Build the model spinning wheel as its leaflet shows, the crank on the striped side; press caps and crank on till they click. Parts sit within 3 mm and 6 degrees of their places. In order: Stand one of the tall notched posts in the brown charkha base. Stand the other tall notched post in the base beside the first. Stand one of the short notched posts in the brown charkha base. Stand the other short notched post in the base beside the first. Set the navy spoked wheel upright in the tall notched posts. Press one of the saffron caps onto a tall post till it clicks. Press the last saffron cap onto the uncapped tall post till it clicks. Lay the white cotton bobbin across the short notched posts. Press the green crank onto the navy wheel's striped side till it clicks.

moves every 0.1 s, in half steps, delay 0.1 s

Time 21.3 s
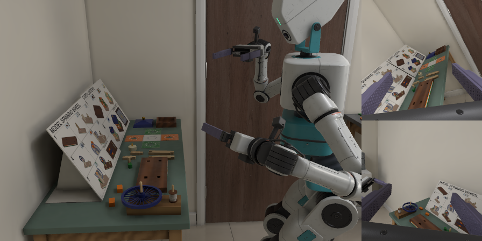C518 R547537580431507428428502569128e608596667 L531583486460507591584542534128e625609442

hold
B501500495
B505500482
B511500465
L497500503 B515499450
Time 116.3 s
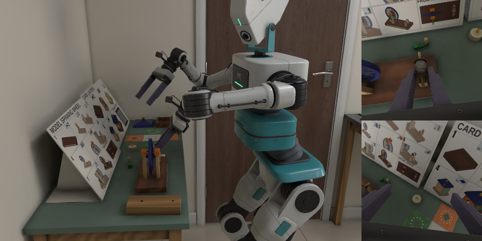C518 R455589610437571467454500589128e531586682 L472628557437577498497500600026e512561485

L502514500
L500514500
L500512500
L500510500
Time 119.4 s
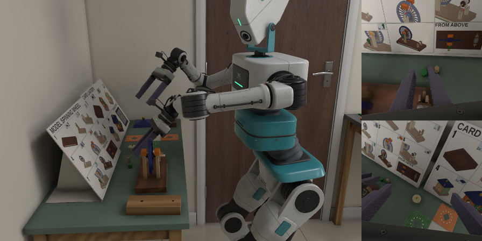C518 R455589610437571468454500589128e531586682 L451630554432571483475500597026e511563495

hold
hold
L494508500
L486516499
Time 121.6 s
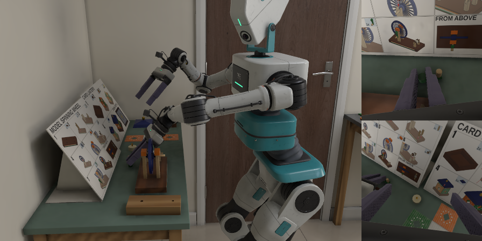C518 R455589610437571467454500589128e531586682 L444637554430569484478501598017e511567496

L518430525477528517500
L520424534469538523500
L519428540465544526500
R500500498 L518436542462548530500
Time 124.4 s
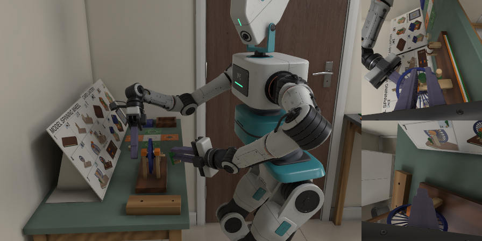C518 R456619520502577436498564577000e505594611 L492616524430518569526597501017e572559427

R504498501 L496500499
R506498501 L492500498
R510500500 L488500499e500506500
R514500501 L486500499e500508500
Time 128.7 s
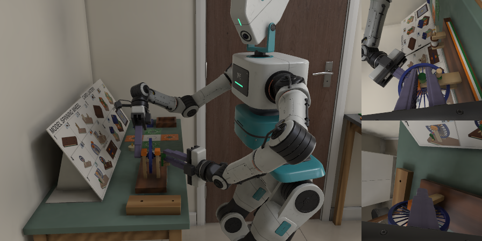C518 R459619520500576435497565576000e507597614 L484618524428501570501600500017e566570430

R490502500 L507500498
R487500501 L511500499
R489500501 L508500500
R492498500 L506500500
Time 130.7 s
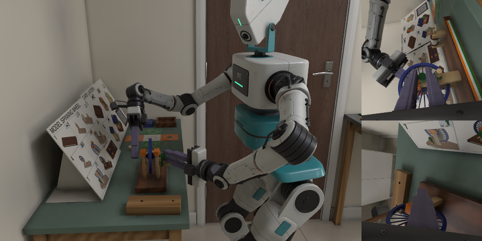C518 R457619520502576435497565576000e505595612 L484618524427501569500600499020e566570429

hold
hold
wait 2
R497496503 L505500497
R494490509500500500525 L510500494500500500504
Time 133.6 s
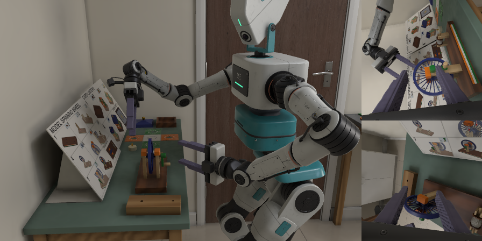C518 R453598531502576435497565576060e500585617 L498610514427501569500600499060e588563425

done
